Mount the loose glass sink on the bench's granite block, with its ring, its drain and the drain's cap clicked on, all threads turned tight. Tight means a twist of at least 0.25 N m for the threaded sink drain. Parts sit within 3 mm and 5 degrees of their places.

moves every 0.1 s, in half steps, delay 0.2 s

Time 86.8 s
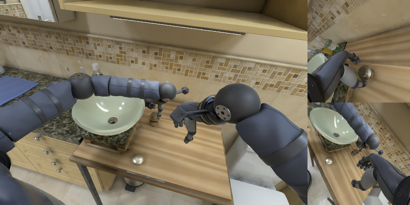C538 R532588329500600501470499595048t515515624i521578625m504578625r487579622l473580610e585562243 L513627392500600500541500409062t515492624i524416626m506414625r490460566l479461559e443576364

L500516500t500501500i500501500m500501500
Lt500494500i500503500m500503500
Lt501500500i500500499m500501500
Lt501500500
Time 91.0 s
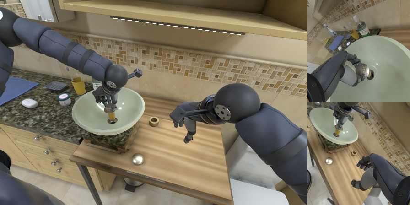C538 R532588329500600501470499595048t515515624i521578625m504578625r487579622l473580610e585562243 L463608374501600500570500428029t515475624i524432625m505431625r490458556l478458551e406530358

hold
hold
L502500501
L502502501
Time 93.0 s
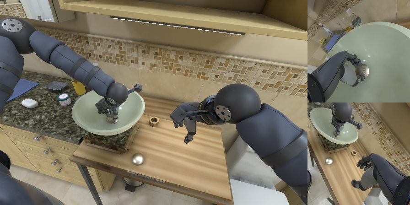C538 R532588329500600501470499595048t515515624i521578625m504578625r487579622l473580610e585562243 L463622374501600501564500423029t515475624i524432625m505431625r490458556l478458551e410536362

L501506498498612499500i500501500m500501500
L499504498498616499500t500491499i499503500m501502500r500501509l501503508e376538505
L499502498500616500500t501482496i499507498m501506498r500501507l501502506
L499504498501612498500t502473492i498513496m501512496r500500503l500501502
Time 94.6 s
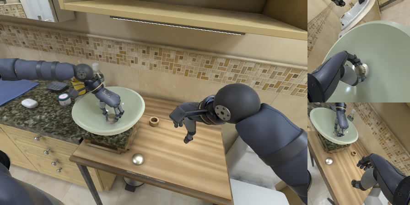C538 R532588329500600501470499595048t515515624i521578625m504578625r487579622l473580610e585562243 L463622374499600499402499519030t516476625i524431626m505430625r490458557l478458552e363567364

L500504500498614499500e590510533
L500504500500616500500t500483496i499508498
L502504501500616500500e604496522
L502504501499616502500
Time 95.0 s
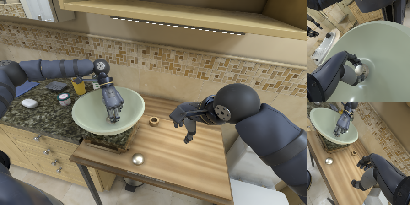C538 R532588329500600501470499595048t515515624i521578625m504578625r487579622l473580610e585562243 L463622374499600500451500587030t516476625i524431626m505430625r490457556l478458551e378572371

L500504500499614502500e598488508
L500504500499602502500t500484496m501507498e577470500
L501502498499586502500e567444493
L500502500499556502500e542454492
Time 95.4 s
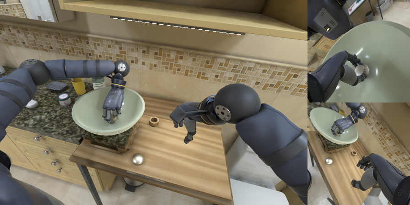C538 R532588329500600501470499595048t515515624i521578625m504578625r487579622l473580610e585562243 L463622374499600500530500595030t516476625i524431626m505430625r490457556l478458551e399571374

L500502500500524500500t499483496
hold
hold
L498502499500496500500t500489498i499505499m500505499
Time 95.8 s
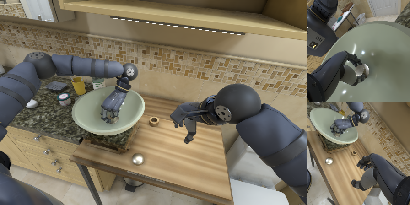C538 R532588329500600501470499595048t515515624i521578625m504578625r487579622l473580610e585562243 L463622374499600501559500580030t516476625i525431626m506430625r490457556l478458551e407563373

L499500498498492499500t501498500i500501500m500501500
L499498498498480499500t501501500i500499500m500499500
L499498498498464499500t501502500i500497500m500497500
L498498499500432500500t501503500i500496500m500496500e456498500
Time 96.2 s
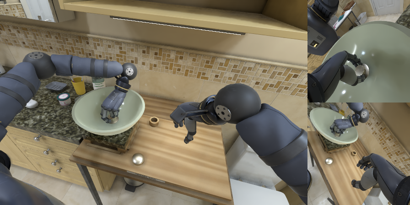C538 R532588329500600501470499595048t515515624i521578625m504578625r487579622l473580610e585562243 L463622374500600500557500582032t515477625i525431626m506430626r490457556l478458551e407563373

L498498499500404500500i500496500m500497500
L498498499501390498500t501502500e412494493
L498500499501386498500t500501500r500501502l500501501
L500498500500386500500i499500500r500502506l501502505e400492479
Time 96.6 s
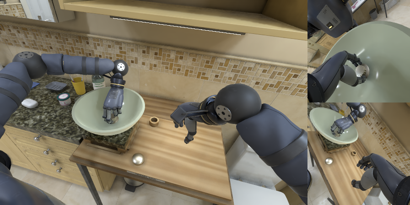C538 R532588329500600501470499595048t515515624i521578625m504578625r487579622l473580610e585562243 L463622374499600500515500599039t516480625i525427626m506426626r490457556l478458551e398564373

L501498498500386500500r500501504l500501504
L501498498501386498500t499499500r500501507l500501503e406478464
L500498500501388498500l500500502
L500498500501398498500r500501504
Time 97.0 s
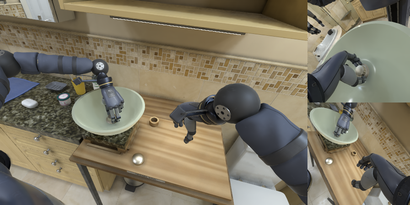C538 R532588329500600501470499595048t515515624i521578625m504578625r487579622l473580610e585562243 L463622374499600500429499571041t516481625i524426626m506426626r490459560l478460555e378562369

L501498498501410498500r500500502l501500502e462454466
L502498499501420498500e487428467
L502498499500430500500l500500502
L501500498500440500500l500500502
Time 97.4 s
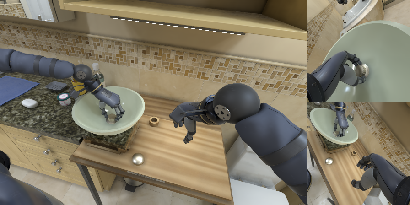C538 R532588329500600501470499595048t515515624i521578625m504578625r487579622l473580610e585562243 L463622374500600500400500507040t515480625i524426626m506426626r490460566l479460557e365555361

L500500500500444500500e517452484
L500500500500442500500e509484497
L500500500500436500500e505516510
L499500502500430500500e508534521
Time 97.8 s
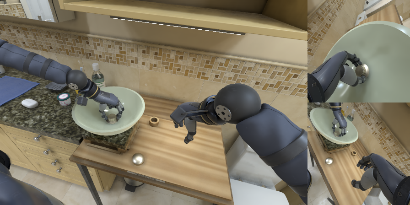C538 R532588329500600501470499595048t515515624i521578625m504578625r487579622l473580610e585562243 L463622374500600500407499464040t515480625i524426626m506426626r490460566l478461559e368541356

L501498504500424500500e520540531
L501498502500408500500e550526536
L502500501500394500500
L502500501502388501500
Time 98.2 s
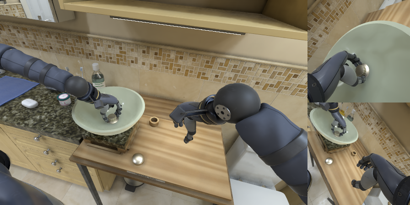C538 R532588329500600501470499595048t515515624i521578625m504578625r487579622l473580610e585562243 L463622374500600499438499422040t515480625i524426626m506426626r490460566l478461559e370546360

L502500501502386501500e623472515
L500500500499386502500
L500500500499390502500e606484502
L498502499499404502500e585486496
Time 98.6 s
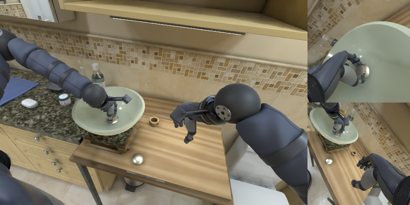C538 R532588329500600501470499595048t515515624i521578625m504578625r487579622l473580610e585562243 L463622374501600500504500400040t515480625i524426626m506426626r490460566l478461559e390544366

L498500499499424502500
L498500499499458502500
L500500500500486500500
hold
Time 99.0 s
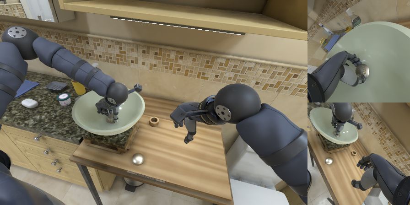C538 R532588329500600501470499595048t515515624i521578625m504578625r487579622l473580610e585562243 L463622374500600500570500429040t515480625i524426626m506426626r490460566l478461559e407542366

hold
L500500500500504500500t500493500i500506500m500505500
L500500500500510500500
L500500500500522500500t500497500i500506500m500506500
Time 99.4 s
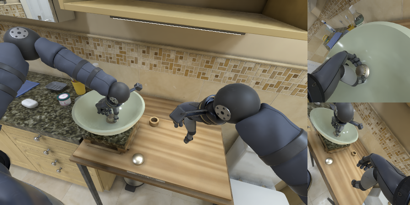C538 R532588329500600501470499595048t515515624i521578625m504578625r487579622l473580610e585562243 L463622374500600500572500430039t515480625i524426626m506426626r490460566l478461559e409543366

L498500499500538500500t500493498i500502499m500502499
L498500499498568499500t500485496i499506498m500505498r500500498l501500498e451492496
L500500500498596499500t500479494i499508498m500507497r500500497
L500500500500610500500t500477493i499510498m500509497r500500497l501500497e399506495
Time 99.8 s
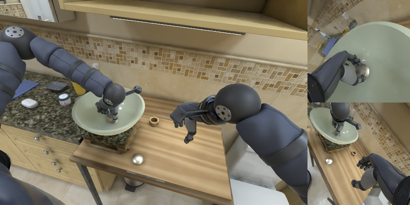C538 R532588329500600501470499595048t515515624i521578625m504578625r487579622l473580610e585562243 L463622374500600500555500416032t516477625i524430626m506430625r490460566l478461559e406542366

L498498499501612498500t501474492i498512497m500511496r500500497
L498498499501612498500r500500497l500500498e379528485
L500500500501612498500t501476492r500500497l500500498
L498498499501600498500t500476493i499511497m500510497r500500497l500500498e407526475
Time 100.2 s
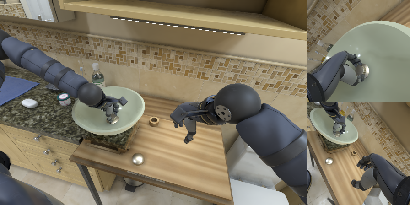C538 R532588329500600501470499595048t515515624i521578625m504578625r487579622l473580610e585562243 L463622374500600499489499401030t516475624i524431625m506430625r490460562l479460556e387544365

L498498499501588498500e435512474
L500500500498580499500t500478493r500499497l500499498
L500500500498574499500t500479494i498510497m500510496l500499498
L499498502501570498500t500480495m500509497e477540501
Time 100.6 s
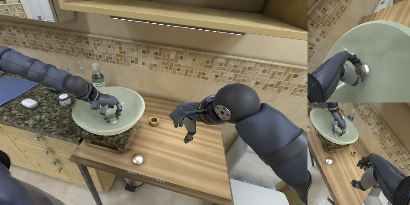C538 R532588329500600501470499595048t515515624i521578625m504578625r487579622l473580610e585562243 L463622374499600500420500440030t516475624i524431625m506430625r490460559l479460554e368548360

L502498501501570498500r499499499l500499499e480566513
L500498500500574500500t501479494i499509498l500499499e490574518
L500498500500576500500r500499499e504578522
L500498500500580500500e520574525
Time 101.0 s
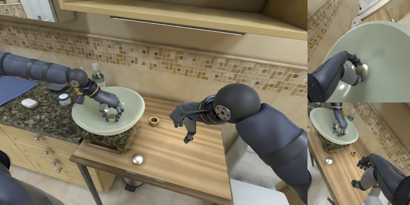C538 R532588329500600501470499595048t515515624i521578625m504578625r487579622l473580610e585562243 L463622374500600500401500487030t515476625i524431625m506430625r490459557l478459552e362557360

L500500500500594500500
L500500500500608500500
L500500500501614498500t500480495r499499500
L501500498499614498500
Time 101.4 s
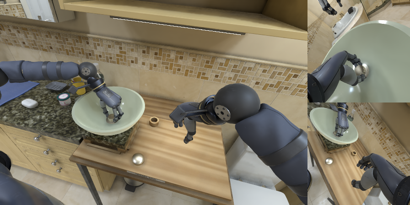C538 R532588329500600501470499595048t515515624i521578625m504578625r487579622l473580610e585563243 L462622374499600500412499548030t516475625i524431625m506430625r490458556l478458551e366571365

L501500498500614500500e600502528
R501500498 L501500498501614502500e604486522
L501498498501614502500
L501500498502612501500t500481495m500508497e594476507
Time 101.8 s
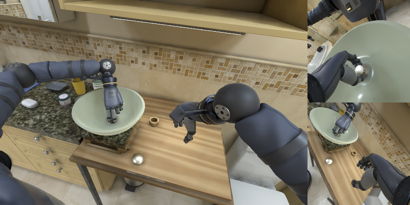C538 R532588329500600501470499595048t515515624i521578625m504578625r487579622l473580610e585563243 L462622374501600499466501594030t515475625i524431625m506430625r490457556l478458551e384575372

L501500498502600501500i499508498e576456497
L501498498501580502500t499482495e559446492
L499498498501546502500m500507498
L499498498501518502500
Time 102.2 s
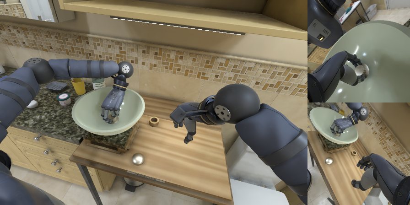C538 R532588329500600501470499595048t515515624i521578625m504578625r487579622l473580610e585563243 L463622374501600499549500587030t516476625i524431625m506430625r490457556l478458551e402570374

hold
hold
L499500498502496501500t499486497i499506499m500506498
L499500498502490501500t500495499i500502499m500502499
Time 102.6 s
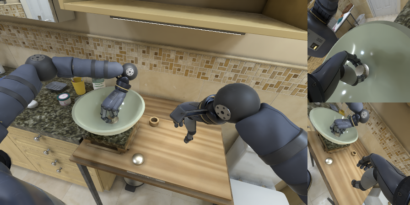C538 R532588329500600501470499595048t515515624i521578625m504578625r487579622l473580610e585562243 L463622374500600499560501580030t516476625i524431625m506430625r490457556l478458551e407566373

L499498498502478501500t500501500i500499500m500499500e490490499
L499500498502462501500t500502500i500498500m500498500
L499500498502432501500t500502500i500496500m500496500
L498500499502404501500t501503500i500496500e432502499
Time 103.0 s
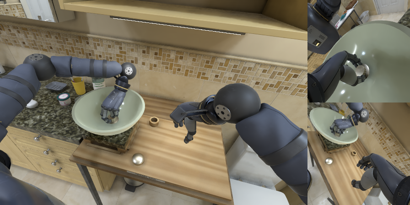C538 R532588329500600501470499595048t515515624i521578625m504578625r487579622l473580610e585562243 L463622374500600499551501586033t515478625i525430625m506429625r490457556l478458551e406565373

L496500501501390502500i500498500
L496500501500386500500e402494486
L498500499500384500500r500501502l501502502
L500500500500384500500t499500499i499500500r500502506l501503503
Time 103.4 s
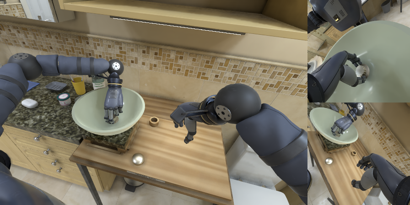C538 R532588329500600501470499595048t515515624i521578625m504578625r487579622l473580610e585562243 L463622374499600500485500599040t516481625i525427625m506426625r490457556l478458551e393566373

L500500500502386501500t499499499r500500505l500502505e406484466
L500500500502388501500r500500503
L500498500501400498500r500500502l500500502e438464463
L501500498501414498500r500500502l501500502
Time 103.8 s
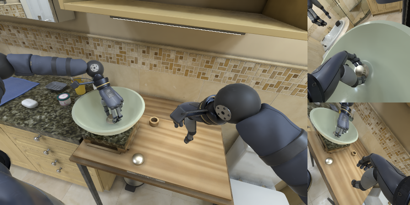C538 R532588329500600501470499595048t515515624i521578625m504578625r487579622l473580610e585562243 L463622374499600500417499556040t515481624i524427625m506426625r490459561l478461555e373564367

L500500500502422499500r500500502e477444470
L501500498500430500500r500500502l501500502
L501498498500436500500e503454484
L501500498500438500500r500501501l500500502e502484494
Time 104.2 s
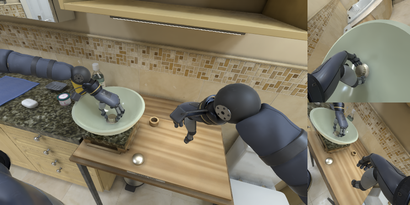C538 R532588329500600501470499595048t515515624i521578625m504578625r487579622l473580610e585562243 L463622374500600500400500496039t515480624i524427625m506426625r490459564l479461558e364555361

L500500500500436500500r500501501e501506502
L499500502500430500500e511514512
L501498502500424500500
L501498502500414500500r500500501
